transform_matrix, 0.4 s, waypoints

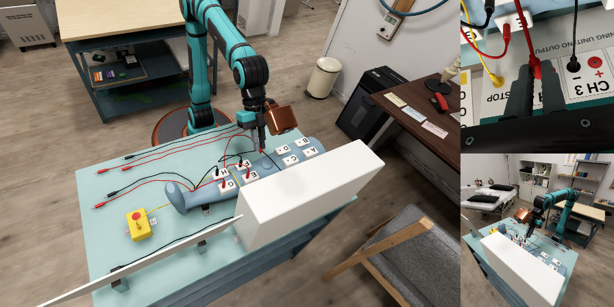R 640 -232 1069, 48 -17 -86, 32 95 -1, 11. Base. Camera 900 -668 1651, -40 47 -79, 69 72 7
matrix: -0.816 0.324 0.479 0.640 0.276 0.946 -0.170 -0.232 -0.508 -0.007 -0.861 1.069; gripper: 0.011
base: 0.000 0.000 0.000

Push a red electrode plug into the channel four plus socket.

matrix: -0.819 0.304 0.487 0.693 0.261 0.953 -0.156 -0.244 -0.511 -0.001 -0.860 1.028; gripper: 0.000
